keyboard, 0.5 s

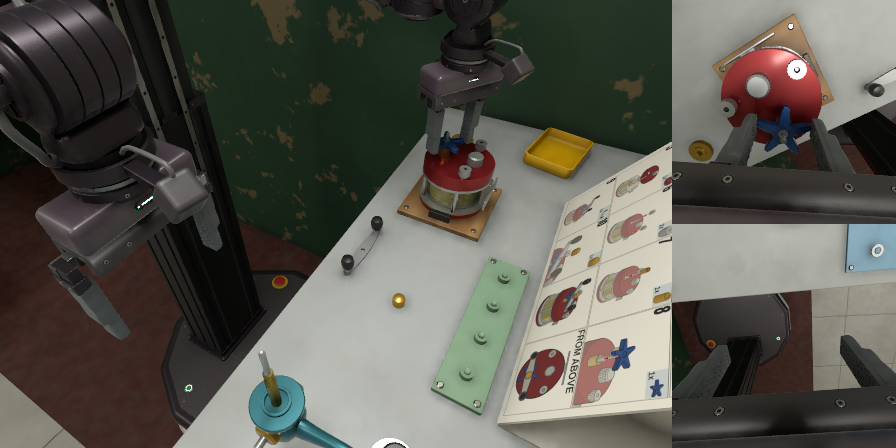R -172 311 250, 0 100 0, -51 0 -86, 110. L 166 362 554, 0 100 0, -91 0 -42, 53. Base. Camera 489, -2 70 72, 100 3 0

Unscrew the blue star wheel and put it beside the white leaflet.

L> d3 r1 w6 q62 x10
